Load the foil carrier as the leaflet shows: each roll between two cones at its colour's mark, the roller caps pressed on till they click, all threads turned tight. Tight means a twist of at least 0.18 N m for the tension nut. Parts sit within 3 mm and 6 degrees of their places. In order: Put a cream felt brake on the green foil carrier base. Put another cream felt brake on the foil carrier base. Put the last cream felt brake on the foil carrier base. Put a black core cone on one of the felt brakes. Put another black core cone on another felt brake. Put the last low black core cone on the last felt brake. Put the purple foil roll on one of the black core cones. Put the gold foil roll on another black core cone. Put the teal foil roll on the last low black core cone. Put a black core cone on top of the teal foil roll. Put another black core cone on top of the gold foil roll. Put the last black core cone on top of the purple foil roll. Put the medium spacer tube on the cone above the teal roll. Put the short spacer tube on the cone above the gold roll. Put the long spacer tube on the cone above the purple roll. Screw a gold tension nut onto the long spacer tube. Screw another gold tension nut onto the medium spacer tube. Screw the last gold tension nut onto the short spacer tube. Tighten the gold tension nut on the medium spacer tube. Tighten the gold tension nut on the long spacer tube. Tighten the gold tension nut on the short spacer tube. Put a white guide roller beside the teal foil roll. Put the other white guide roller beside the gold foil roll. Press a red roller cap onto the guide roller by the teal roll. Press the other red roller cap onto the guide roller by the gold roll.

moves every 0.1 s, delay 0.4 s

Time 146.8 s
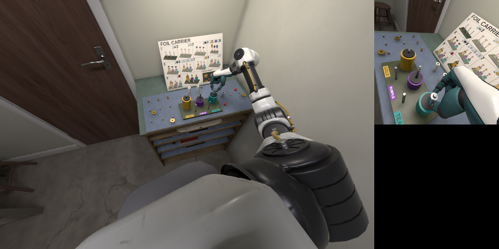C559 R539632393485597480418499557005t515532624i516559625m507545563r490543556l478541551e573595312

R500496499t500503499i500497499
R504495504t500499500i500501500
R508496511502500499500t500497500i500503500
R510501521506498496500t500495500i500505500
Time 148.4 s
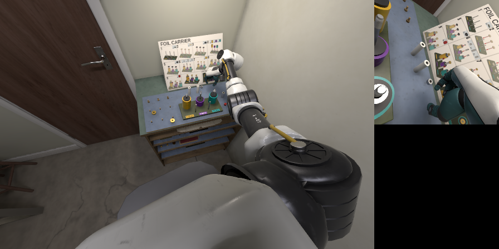C559 R536646423509598517412500547018t515524624i515571626m506543572r490541565l478540558e546588327

R496500499
hold
hold
hold
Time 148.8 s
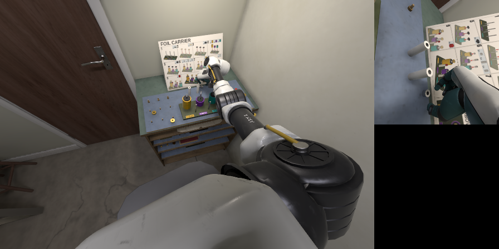C559 R526653429515593532410500543018t515524624i515571626m506543574r490541566l478540559e537589327

hold
R499497497
hold
R500497497
R500497497
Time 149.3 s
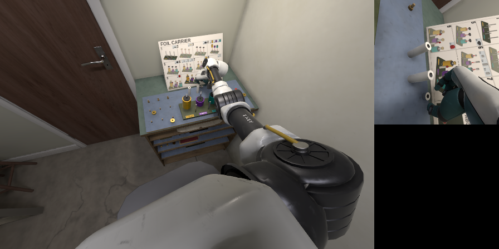C559 R525653429515593534409500542018t515524624i515571626m506543574r490541566l479539560e537589327

hold
hold
R499504497
R499511496
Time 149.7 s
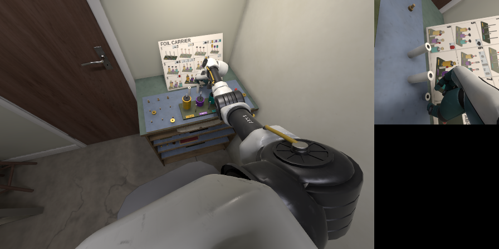C559 R525653429515593534409500542018t515524624i515571626m506543574r490541566l479539560e537589327

R499512496
R500507497
R500502498
hold
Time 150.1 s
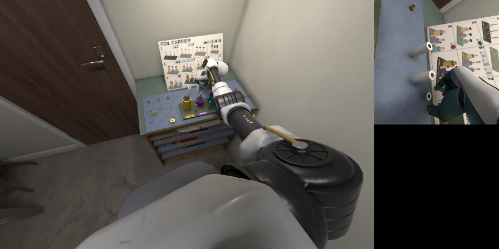C559 R525655428516593534409500542018t515524624i515571626m506543574r490541566l479539560e537589327

hold
hold
Rt500511500i501487500
hold
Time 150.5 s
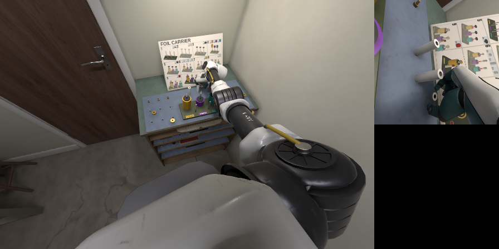C559 R525658428516593534409500542019t515523624i515571626m506543574r490541567l479539560e535586329

Rt500512500i501493500
Rt500503500i501492499
Rt500499500i501494499
Rt500503499i501490498r500500499l500500499
Rt501508497i502486496m500500497r500500497l500500498
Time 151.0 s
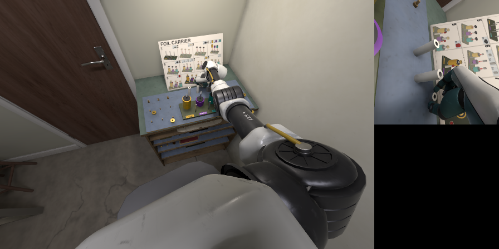C559 R525658429515593534409500542009t515530624i515565627m506543574r490541567l479539560e535586329

Rt501511496i502485495l501500497
Rm500500497r500500497
Rt501512497i502486496m500500497r500500497l501501497
Rm500500497r500500497
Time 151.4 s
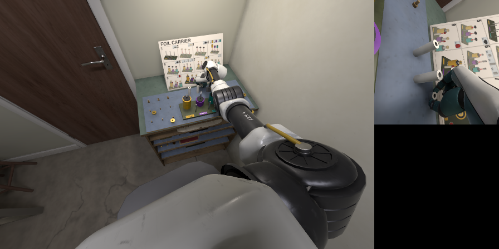C559 R525658429515593534409499542005t515533624i515562627m506543574r490541566l479539560e535586329

Rm500500497r500500497l500500498
Rm500500497r500500497l500500498
R500497497
R500493497t501511497m500500497r500501497l500501498
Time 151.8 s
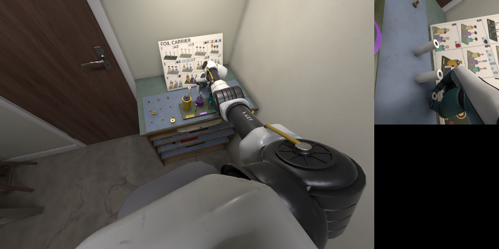C559 R525658429515593534409499542004t515533624i515560626m506544570r490540563l480539556e535586329

R500487497t501509497i502489496m500500497
R500481498t501505499i501493498m500501498l500501499
R499478497t501505499i501494498m500501500r499501500l500501500
R498474495t501507498m500500502r499501501l500500501
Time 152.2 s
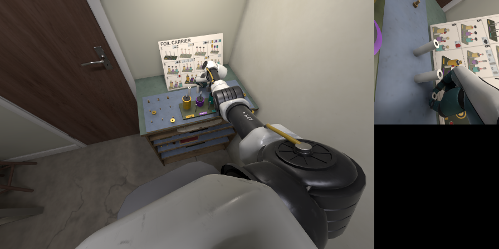C559 R525658428515593534409499542004t515533624i515561626m507544567r491540559l479539553e535586329

R495470490500501500500
R490467483500503500500r500500501l500500501
R486467476500504500500t500508498i501491498
R482468469500504500500t501509497i502490497
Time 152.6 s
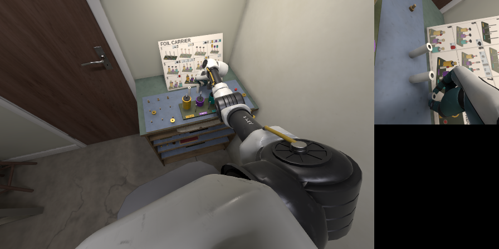C559 R525652428515593534409500542006t515532625i515560626m507545564r490541557l479541552e538591326

R479470464500503500500t501510497i502489497m500500498r500501498l500501499
R477472461500504500500t501512497i502488496m500501498l500501498
R476474460500504500500i501487496m500501498r500501498
R476477459499504500500t502513496i502487496m500501498
